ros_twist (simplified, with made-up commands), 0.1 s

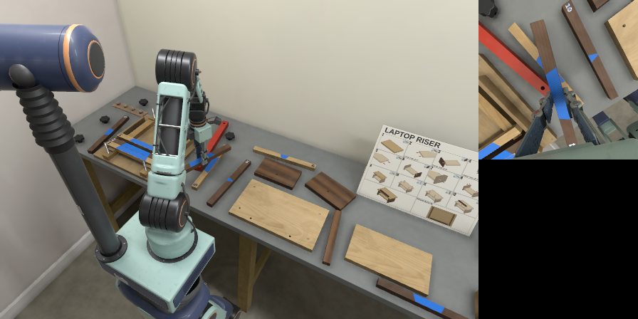R 443 181 97, -1 -1 -100, -36 -93 1, 25. Base. Camera -328 -409 991, 64 34 -68, 48 -88 2

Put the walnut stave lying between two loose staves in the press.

twist: {linear: {x: 0.017, y: 0.229, z: 0.025}, angular: {x: -0.02, y: 0.01, z: -0.84}}
gripper: {position: 0.015}
cmd_vel: {linear: {x: 0.000, y: 0.000}, angular: {z: 0.00}}
